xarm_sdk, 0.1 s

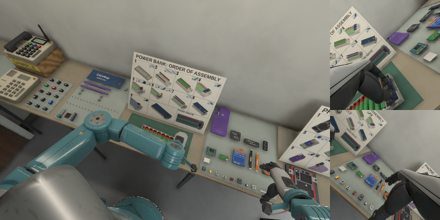R 400 -430 1007, 0 0 -100, 100 0 0, 96, tips 15 -12 123, 21 106 124, 4 106 125. L 463 -109 895, 1 0 -100, -100 1 -1, 12, tips 15 -26 124, 16 -63 125, 7 -44 66. Base. Camera 202 -95 1620, 50 13 -86, 33 -94 5
right.set_servo_cartesian([399.6, -429.8, 1006.6, 179.9, 0.0, 90.0])
right.set_gripper_position(850)
right.move_thumb(15.0, -12.0, 123.1)
right.move_index(21.2, 105.6, 124.2)
right.move_middle(4.1, 106.3, 125.3)
left.set_servo_cartesian([463.3, -109.0, 894.9, -179.4, 0.0, -90.4])
left.set_gripper_position(109)
left.move_thumb(15.2, -26.0, 124.0)
left.move_index(15.7, -62.7, 125.3)
left.move_middle(6.5, -43.9, 65.5)
base.move(0.0, 0.0, 0.0)

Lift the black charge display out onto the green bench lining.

left.set_servo_cartesian([463.3, -109.0, 909.9, -179.4, 0.0, -90.4])
left.set_gripper_position(0)
left.move_thumb(16.2, -33.6, 123.1)
left.move_index(16.6, -55.1, 123.3)
left.move_middle(6.5, -44.9, 63.5)
base.move(0.1, -0.1, 0.0)
